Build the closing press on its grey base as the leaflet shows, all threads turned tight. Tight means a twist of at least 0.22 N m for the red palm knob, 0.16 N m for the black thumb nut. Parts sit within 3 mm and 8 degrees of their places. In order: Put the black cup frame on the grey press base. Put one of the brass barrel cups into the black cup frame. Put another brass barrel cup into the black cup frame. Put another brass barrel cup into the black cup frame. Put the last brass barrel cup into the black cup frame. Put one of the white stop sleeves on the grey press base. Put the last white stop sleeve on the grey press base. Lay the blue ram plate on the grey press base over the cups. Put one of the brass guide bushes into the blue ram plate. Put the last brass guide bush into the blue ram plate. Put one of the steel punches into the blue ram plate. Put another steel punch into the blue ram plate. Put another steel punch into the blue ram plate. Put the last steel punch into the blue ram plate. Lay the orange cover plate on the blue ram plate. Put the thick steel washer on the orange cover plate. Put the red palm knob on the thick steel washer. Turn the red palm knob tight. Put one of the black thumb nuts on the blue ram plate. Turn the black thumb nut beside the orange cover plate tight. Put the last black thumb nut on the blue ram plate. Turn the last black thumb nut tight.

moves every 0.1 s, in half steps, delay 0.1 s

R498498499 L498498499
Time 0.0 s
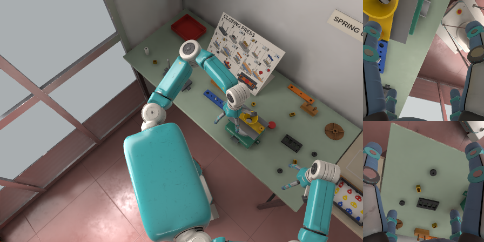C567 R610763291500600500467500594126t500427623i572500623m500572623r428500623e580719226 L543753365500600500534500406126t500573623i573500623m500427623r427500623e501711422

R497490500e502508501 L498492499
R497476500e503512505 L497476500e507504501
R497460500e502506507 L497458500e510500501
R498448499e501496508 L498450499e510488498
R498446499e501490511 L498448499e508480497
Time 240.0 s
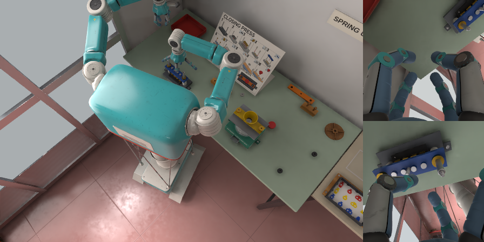C567 R482775454498600500468499405024t500481623i596500608m500518623r404500608e545726417 L462740504500600500570500429032t500523623i523500623m500478623r477500623e394699482

hold
Rm500501500
Rt500492503i497500503m500508503r503500503
Rt500475506i489500508m500525505r511500508
Rt500463504i482500512m500538503r518500512
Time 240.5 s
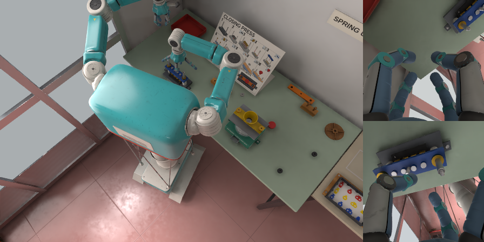C567 R482775454498600500468499405032t500477625i595500610m500522625r405500609e545725417 L462740504500600500570500429032t500523623i523500623m500478623r477500623e394699483

Rt500461499i480500512m500544498r520500512
Rt500469495m500534495
Ri492500504r508500504
Rt500491497
hold
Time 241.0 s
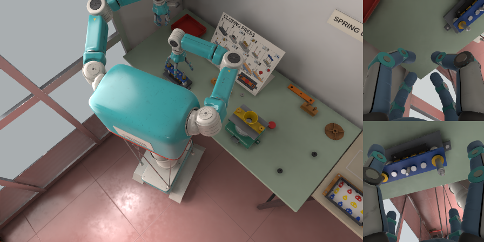C567 R482775454498600500468499405126t500429624i574500623m500571624r426500623e545726417 L462740504500600500570500429032t500523623i523500623m500478623r477500623e394699483

R504496494500502500500t500503499i495500500m500497499r505500500 L497498493
R532492479500510500500t500512499i487500500m500489499r513500500 L487502462
R563488460500522500500r512500500 L476506428
R581484450499528498500t500510500i489500500m500489500r511500500 L469506409
R580484448499528498500t500507500i489500500m500488500r511500500 L468506407
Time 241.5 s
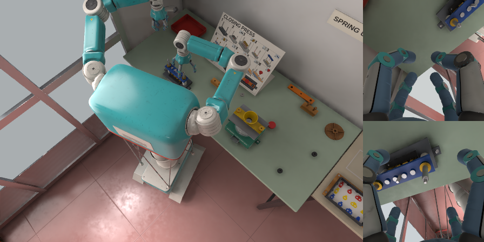C567 R494773447499600500456499410108t500440623i560500623m500561623r440500623e556726411 L458742491500600501570501428032t500523623i523500623m500478623r477500623e386699482

R579484451499526498500t500506500i488500500m500488500r511500500 L467508409
R579484451500526500500t500505500i489500500m500489500r511500500 L468510411
R579484451500526500500t500505500i489500500m500488500r511500500 L468508411
R579484451499528498500t500507500i488500500m500488500r512500500 L470508415
R579486451499528498500t500508500i488500500m500488500r512500500 L480504447
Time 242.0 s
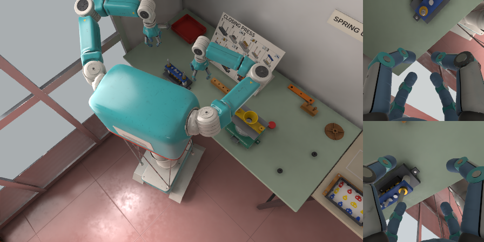C567 R513770435499600500437499423084t500448623i546500623m500545623r454500623e572725399 L450745470500600501570501429032t500523623i523500623m500478623r477500623e380698481

R573486453499524498500t500509500i495500500m500495500r505500500 L494500481
R546490470499514498500t500509500i495500500m500496500r505500500
Rt500510500
R497498499500502500500t500503500i492500499m500492499r508500499
Rt500503500i499500500m500498500r502500500
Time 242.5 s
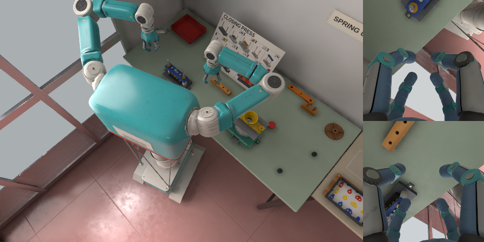C567 R525768428500600500426500433061t500462623i536500623m500536623r464500623e582723385 L449745466500600501570500429032t500523623i523500623m500478623r477500623e378698481

Rt500504499i495500499m500495499r505500499
Rt500503500i502500500m500502500r498500500 B499500500
B490500500
B476500500
B464500500
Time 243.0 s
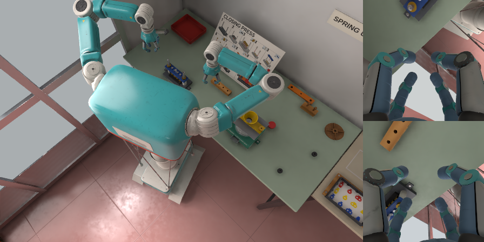C567 R524768426500600500426500433056t500465623i534500623m500534623r466500623e581723383 L448746464500600500570500429032t500523623i523500623m500478623r477500623e378698480

B462500500
B470500500
B484500500
B495500503
B498500509
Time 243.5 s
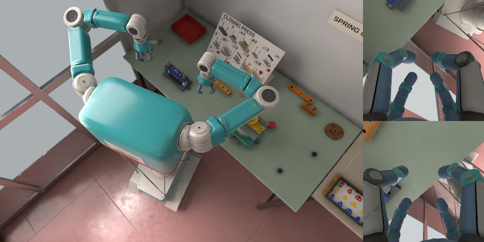C567 R517768412500600500426500433057t500465623i535500623m500535623r465500623e575723370 L441745450500600501570501429032t500523623i523500623m500478623r477500623e371698466

B499500518
B499501525
L497496497 B499501532
R501498502500498500500 L498498501 B499502540
B499503546
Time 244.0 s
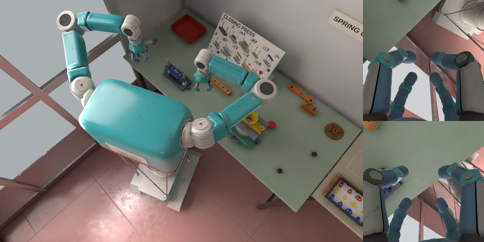C567 R513768417500600500432500427057t500465623i535500623m500535623r465500623e573723377 L433745449500600501576501434032t500523623i523500623m500478623r477500623e364698460

B499505551
R498498501 L500498500 B498506556
L498498501 B498508562
B498510568
B498512574
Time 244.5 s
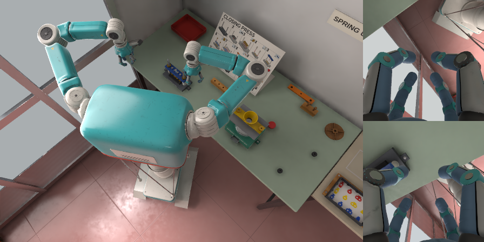C567 R499767429500600500448500415057t500465623i535500623m500535623r465500623e567723401 L416745444500600501587501451032t500523623i523500623m500478623r477500623e346698442

B498514578
B499516583
R498498500 L498498500 B499519583
B499522581
B499524581
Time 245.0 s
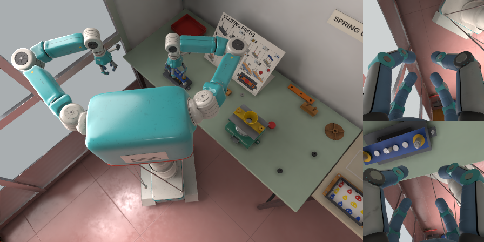C567 R476768442500600500475500403057t500465623i535500623m500535623r465500623e550723434 L392745432500600500598500478032t500523623i523500623m500478623r477500623e326698410

B498527579
B498530577
B497533580
B498536577
B497538571
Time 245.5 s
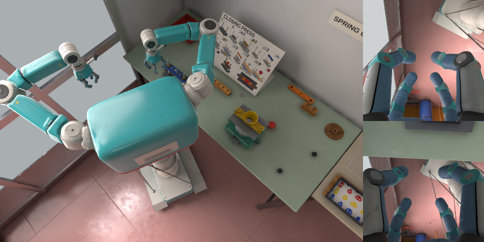C567 R448768449500600500506500400057t500465623i535500623m500535623r465500623e521723464 L371745413500600500600500509032t500523623i523500623m500478623r477500623e315698372

R500498500 B497541568
B497544563
B497547561
B497550550
B496552541
